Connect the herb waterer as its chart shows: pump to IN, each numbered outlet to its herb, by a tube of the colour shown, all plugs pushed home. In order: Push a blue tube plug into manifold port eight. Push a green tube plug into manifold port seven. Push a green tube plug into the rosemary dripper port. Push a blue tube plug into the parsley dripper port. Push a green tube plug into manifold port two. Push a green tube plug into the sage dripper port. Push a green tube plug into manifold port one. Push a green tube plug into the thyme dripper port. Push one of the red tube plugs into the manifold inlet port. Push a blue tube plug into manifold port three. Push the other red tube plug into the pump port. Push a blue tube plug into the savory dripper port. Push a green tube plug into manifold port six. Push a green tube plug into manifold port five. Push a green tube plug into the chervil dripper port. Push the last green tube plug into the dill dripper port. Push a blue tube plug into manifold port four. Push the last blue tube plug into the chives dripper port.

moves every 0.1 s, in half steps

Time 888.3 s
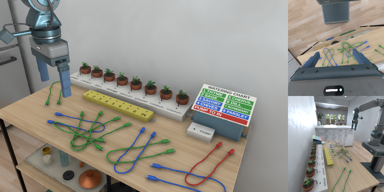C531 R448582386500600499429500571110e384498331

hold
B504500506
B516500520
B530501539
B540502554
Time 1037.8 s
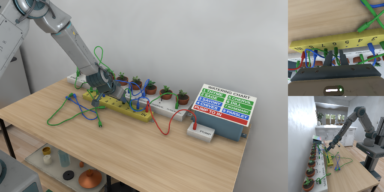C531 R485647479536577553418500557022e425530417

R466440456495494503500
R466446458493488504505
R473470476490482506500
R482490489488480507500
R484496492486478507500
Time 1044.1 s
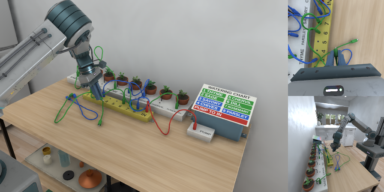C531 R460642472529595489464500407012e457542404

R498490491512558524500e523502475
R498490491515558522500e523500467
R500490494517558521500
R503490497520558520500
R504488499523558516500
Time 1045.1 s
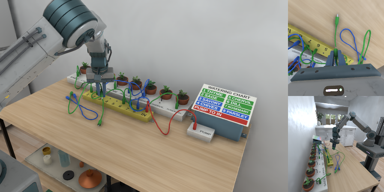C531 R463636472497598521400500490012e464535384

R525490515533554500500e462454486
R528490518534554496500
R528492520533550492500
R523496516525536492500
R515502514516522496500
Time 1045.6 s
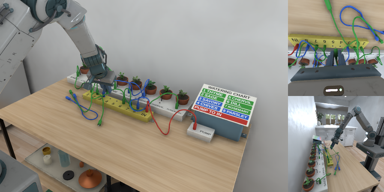C531 R470634477516588545406499535012e447522388

R513510512511514497500
R512508511510512494500
R508512510507512496500
R510510511507514496500e411502572
R518512517509512496500e406514581
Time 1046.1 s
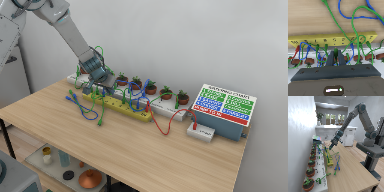C531 R473638479525583550412498547012e429520403

R521522530512508495500e426534584
R524536535510506492500e453548577
R525538531508502494500e474548559
R515526521505500495500e488534538
R506514508e495516517
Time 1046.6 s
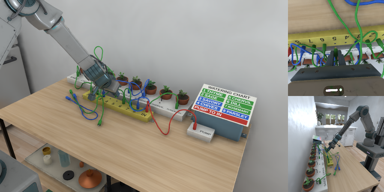C531 R478645487531577556413499550012e418530420

R501504502e498504506
hold
hold
hold
R501506498
R501514498
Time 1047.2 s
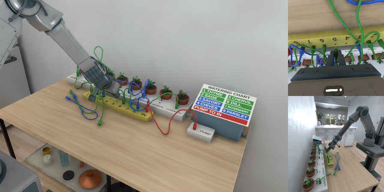C531 R478646487531577556413499550012e418531421

R501518498
R500518500
R500518500
R499522498
R497526497498500499500
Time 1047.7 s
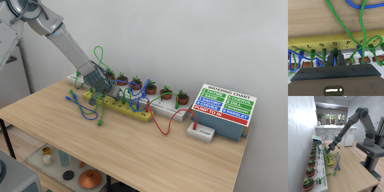C531 R478650487532576557413499550012e417534424

R497530495
hold
R497518495
R499508498
R500500500
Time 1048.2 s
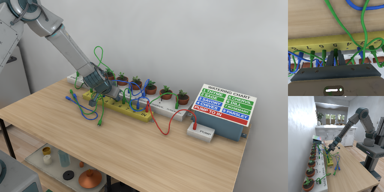C531 R478651488532576556413499550012e416536425

R500496500
hold
hold
R501496498500500500511
hold
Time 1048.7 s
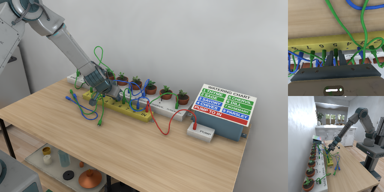C531 R479651487531577555413499550023e417535424

hold
hold
R495492495
R488476482
R478456467500502500500
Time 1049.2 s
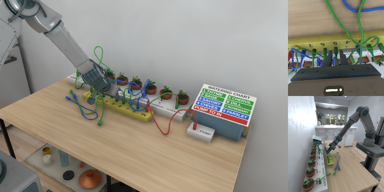C531 R477647485531577555413499550023e416532422

R468440455497506503500
R463446459490514508505
R461468473482524512500
R460484487478530515500
R456490493476536521504
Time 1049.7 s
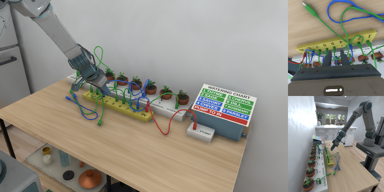C531 R466637477533586538425499566032e417519407

R450494495474544528500
R442500501472548534504
R436504508474550537500
R435506512477552540503
R438506515483552541500
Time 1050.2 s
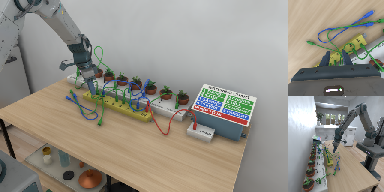C531 R450637479512599505464499593039e427522408

R442508518487552540500
R443508522491554541500
R443510528496554540505
R448510532500554539500e537530508
R449512536506554541500
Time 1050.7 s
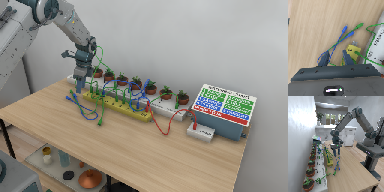C531 R434639486476597504515500599044e434531413

R453512539509556537500
R453514544511556536500
R456516549516556533500
R464518552521556532500
R465518555523558529500
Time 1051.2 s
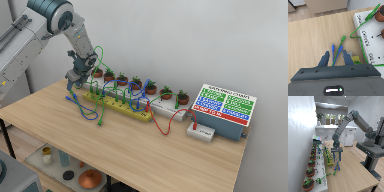C531 R422644499456583535563500578044e443537412

R469520556526558526500
R473522555527556522500
R481520549525550517500
R487514536520540511500
R493508521513526505500
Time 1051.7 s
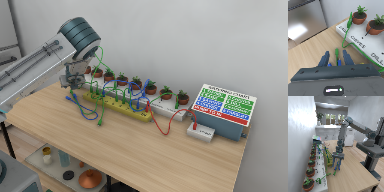C531 R416648512467566568590501543044e461553408

R497502510508512502500
hold
hold
hold
hold
R498514508498500499495
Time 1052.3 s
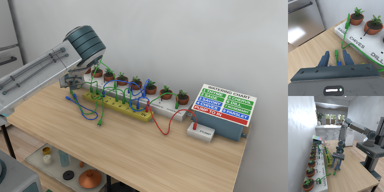C531 R416648512469564570592500540044e465558407

R494528515497500497488
R491538518
R492542514498500499500
R495538511
R498528506
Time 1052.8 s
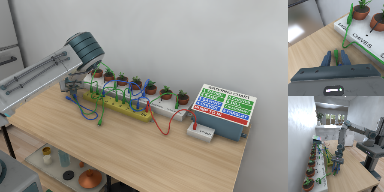C531 R414658516469566569592500540032e463565413

R499514502
hold
hold
R500502500500500500468
hold
